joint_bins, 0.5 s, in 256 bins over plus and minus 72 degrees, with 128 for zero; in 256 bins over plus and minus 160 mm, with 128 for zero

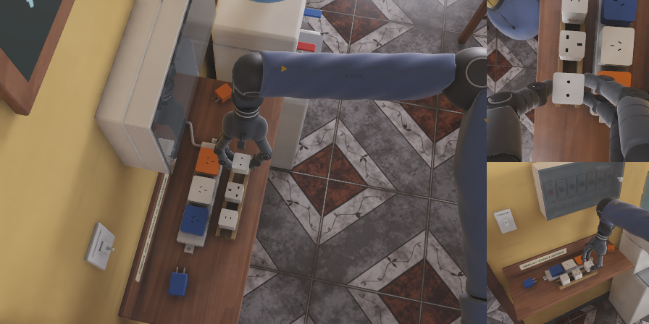R joints 117 49 -122 92 -73 36 105, 776 -360 964, -15 30 -94, 89 46 0, 36, tips 0 -29 175, 15 29 177, -15 29 177. Torso joints 615. Base. Camera 463 4 2210, 23 -27 -93, -78 -63 -1

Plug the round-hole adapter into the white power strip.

141 127 123 145 129 120 84 35 128 128 128 128 128 128 128 128 128 128 128 128 128
